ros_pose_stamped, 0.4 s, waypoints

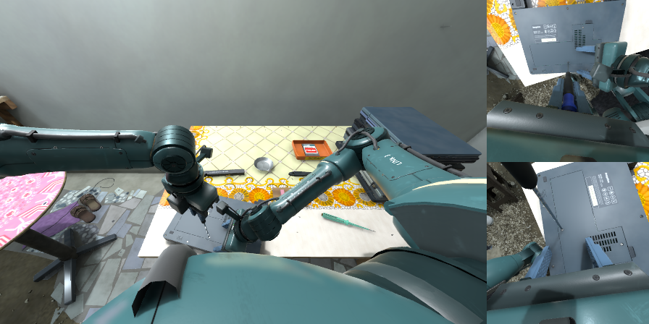R 316 -34 39, 33 47 -82, 82 -57 1, 66. L 333 6 192, 1 1 -100, -78 -62 -1, 17. Base. Head -20 45. Camera 105 -28 573, 67 -24 -71, -34 -94 0
right_pose: {position: {x: 0.3164, y: -0.0338, z: 0.0391}, orientation: {x: -0.845, y: -0.443, z: -0.269, w: 0.136}}
right_gripper: {position: 0.0657}
left_pose: {position: {x: 0.3331, y: 0.0064, z: 0.1921}, orientation: {x: -0.900, y: 0.435, z: -0.002, w: 0.005}}
left_gripper: {position: 0.0166}
base: {forward: 0.0000, left: 0.0000, turn_left: 0.000}
head: {pan: -0.351, tilt: 0.784}

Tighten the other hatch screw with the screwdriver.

right_pose: {position: {x: 0.3171, y: -0.0341, z: 0.0360}, orientation: {x: -0.845, y: -0.443, z: -0.269, w: 0.132}}
left_pose: {position: {x: 0.3326, y: 0.0037, z: 0.1914}, orientation: {x: -0.999, y: -0.043, z: -0.004, w: 0.002}}
left_gripper: {position: 0.0000}
base: {forward: -0.0001, left: -0.0001, turn_left: 0.000}
